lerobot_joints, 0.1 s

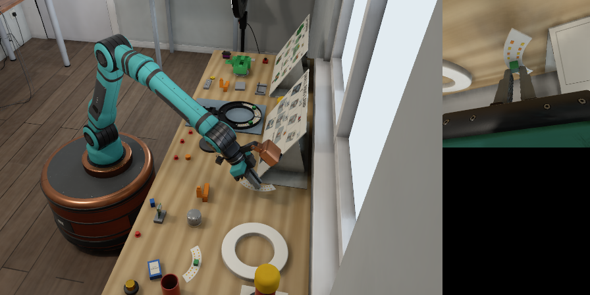R joints 51 23 85 24 40 -40, 698 -685 66, 55 -25 -80, 42 91 0, 13. Camera 426 -1578 1029, 12 75 -65, 99 -16 0
{"j1.pos": 50.6, "j2.pos": 22.8, "j3.pos": 84.7, "j4.pos": 23.7, "j5.pos": 40.5, "j6.pos": -39.7, "grip.pos": 11}

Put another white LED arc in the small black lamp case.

{"j1.pos": 49.9, "j2.pos": 19.5, "j3.pos": 88.3, "j4.pos": 20.1, "j5.pos": 38.6, "j6.pos": -33.0, "grip.pos": 0}
